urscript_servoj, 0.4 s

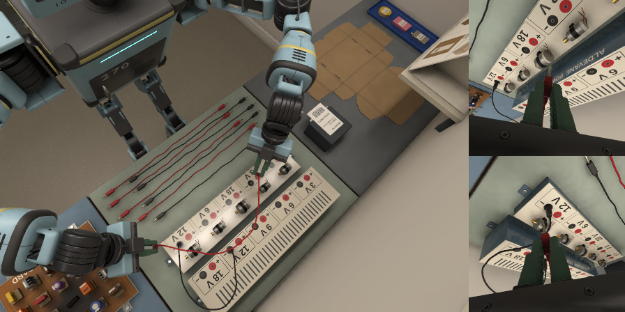R joints 124 57 -101 95 106 -59 -26, 578 -269 169, 25 42 -88, -86 51 0, 10. L joints 125 32 -101 87 102 -55 -9, 609 80 182, 23 -43 -87, 88 47 0, 10. Torso joints 416. Base. Camera 721 -186 923, -24 30 -92, 66 74 7
servoj([2.1582, 1.0010, -1.7568, 1.6572, 1.8548, -1.0359, -0.4507]) # right
rq_move(232) # right
servoj([2.1739, 0.5500, -1.7604, 1.5135, 1.7890, -0.9625, -0.1648]) # left
rq_move(232) # left
set_torso([0.416])
set_base([0.000, 0.000, 0.0000])

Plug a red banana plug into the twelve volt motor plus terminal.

servoj([2.1707, 1.0207, -1.7899, 1.8378, 1.5831, -0.8012, 0.0584]) # right
rq_move(255) # right
servoj([2.2095, 0.3746, -1.8059, 1.4076, 1.6374, -0.7763, 0.2172]) # left
rq_move(255) # left
set_torso([0.415])
